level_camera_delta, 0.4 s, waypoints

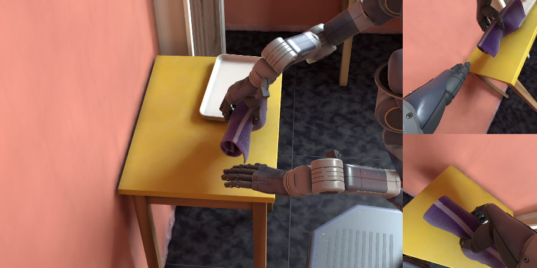R 38 1166 1240, 10 99 -2, -97 11 22, 49, tips 17 16 125, 20 81 125, 4 81 125, -13 80 122, -28 78 109. L 68 1166 958, -26 97 4, 75 22 -62, 30, tips 55 -103 75, 27 -143 97, 4 -154 102, -17 -145 97, -40 -123 85. Base. Camera 2008, -5 70 71, 100 7 0

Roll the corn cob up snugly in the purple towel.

R510534429500500500485t499524495i500487498m501493499r501498499l500499500 L500500500501500499500t500500500i500500500m501501500r500501500l499499499 B499500500
